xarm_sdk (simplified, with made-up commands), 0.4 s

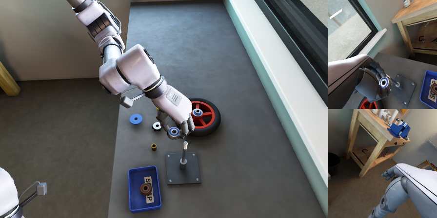R 619 68 81, 0 0 -100, 100 0 0, 96, tips 15 -12 123, 26 105 124, 5 106 125, -16 106 122, -40 102 103. L 472 484 215, 0 0 -100, -71 -71 0, 26, tips 15 -26 124, 22 -68 125, 5 -67 125, -12 -42 56, -28 -40 51. Base. Camera 789 349 735, -60 20 -77, 34 94 -1
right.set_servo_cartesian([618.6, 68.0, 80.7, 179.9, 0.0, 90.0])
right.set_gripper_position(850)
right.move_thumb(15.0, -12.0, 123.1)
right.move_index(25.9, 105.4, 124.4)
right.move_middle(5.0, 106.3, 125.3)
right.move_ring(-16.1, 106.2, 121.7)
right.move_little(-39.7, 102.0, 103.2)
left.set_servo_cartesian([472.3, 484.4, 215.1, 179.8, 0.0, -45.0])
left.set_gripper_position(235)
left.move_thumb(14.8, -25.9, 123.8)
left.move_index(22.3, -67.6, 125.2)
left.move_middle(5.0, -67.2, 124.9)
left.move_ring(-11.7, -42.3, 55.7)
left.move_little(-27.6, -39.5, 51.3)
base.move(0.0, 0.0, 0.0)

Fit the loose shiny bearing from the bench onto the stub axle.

right.set_servo_cartesian([618.8, 68.0, 81.0, 180.0, 0.0, 90.0])
left.set_servo_cartesian([502.5, 510.6, 214.2, 180.1, 0.1, -44.9])
left.set_gripper_position(106)
left.move_thumb(15.9, -41.5, 119.1)
left.move_index(21.4, -58.2, 122.6)
left.move_middle(5.0, -59.0, 122.0)
left.move_ring(-11.6, -42.3, 55.6)
left.move_little(-27.4, -39.6, 51.2)
base.move(0.0, 0.1, 0.0)
